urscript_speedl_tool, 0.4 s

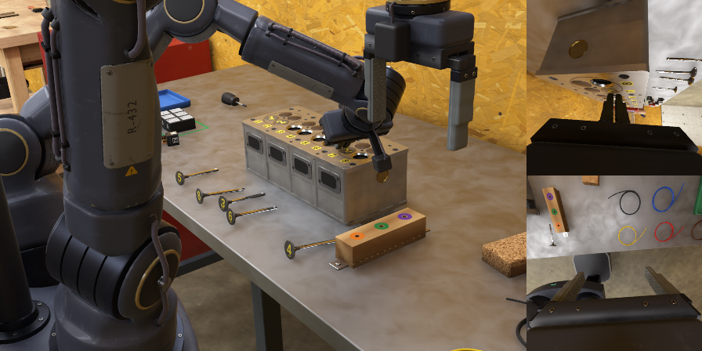R 147 247 679, 0 100 0, 54 0 -84, 110. L 114 436 1126, -17 62 77, -97 3 -24, 3. Camera 1416, -3 40 92, 100 7 0

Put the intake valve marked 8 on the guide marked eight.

speedl(in_tool([-0.001, 0.000, 0.000, 0.00, 0.00, 0.00]), a=5) # right
rq_move(0) # right
speedl(in_tool([-0.067, 0.104, 0.005, -0.16, 0.40, -0.80]), a=5) # left
rq_move(159) # left
